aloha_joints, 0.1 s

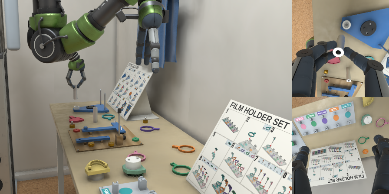R joints 38 -4 135 -35 -105 -138, 301 -470 392, 0 1 -100, 14 99 1, 126, tips 0 -75 146, 12 74 147, -12 74 147. L joints 69 -8 98 34 -75 111, 257 529 153, -6 0 -100, 100 7 -6, 11, tips 0 13 144, 12 -15 146, -12 -14 146. Torso joints 831. Base. Camera 12 -1219 481, 35 91 -22, 94 -35 3
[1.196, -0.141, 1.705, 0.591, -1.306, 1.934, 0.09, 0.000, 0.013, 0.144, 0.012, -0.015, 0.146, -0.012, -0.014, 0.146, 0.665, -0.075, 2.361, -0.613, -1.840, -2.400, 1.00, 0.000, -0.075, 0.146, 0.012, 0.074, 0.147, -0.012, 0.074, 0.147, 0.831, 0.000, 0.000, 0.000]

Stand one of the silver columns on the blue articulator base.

[1.101, -0.054, 1.738, 0.514, -1.290, 2.201, 0.00, 0.000, -0.004, 0.136, 0.012, 0.000, 0.140, -0.012, 0.000, 0.141, 0.665, -0.075, 2.361, -0.613, -1.840, -2.400, 1.00, 0.000, -0.075, 0.146, 0.012, 0.074, 0.147, -0.012, 0.074, 0.147, 0.831, 0.000, 0.000, 0.000]
